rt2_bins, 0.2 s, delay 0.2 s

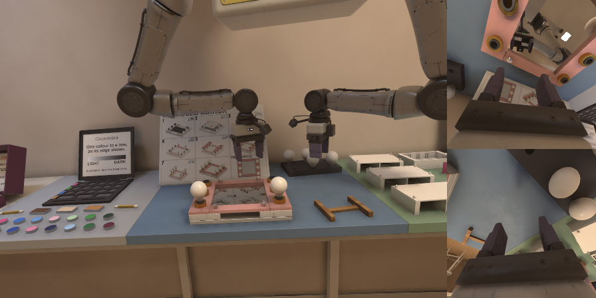R 275 -96 108, 0 -1 -100, 91 -41 0, 60. L 164 130 131, 0 0 -100, -47 88 0, 60. Base. Camera -656 9 361, 94 23 -24, 22 -97 -8

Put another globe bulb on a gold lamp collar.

0 155 113 126 127 128 178 93 152 112 126 128 128 186 93 128 128 128
